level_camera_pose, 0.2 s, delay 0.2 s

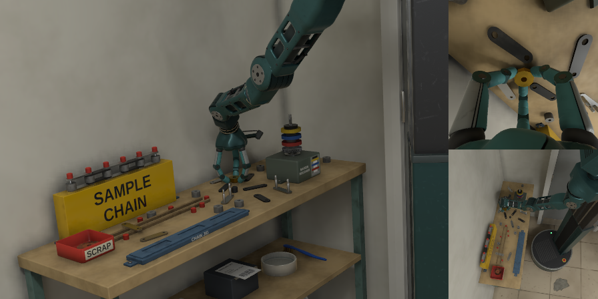R -17 556 1969, 0 100 0, -20 0 -98, 28, tips 0 -22 152, 20 11 152, -20 11 152. Base. Camera 571, -2 23 97, 100 8 0
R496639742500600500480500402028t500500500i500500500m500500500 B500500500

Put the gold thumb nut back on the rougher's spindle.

R496639742500600500480500402030t500536475i456474458m543476460
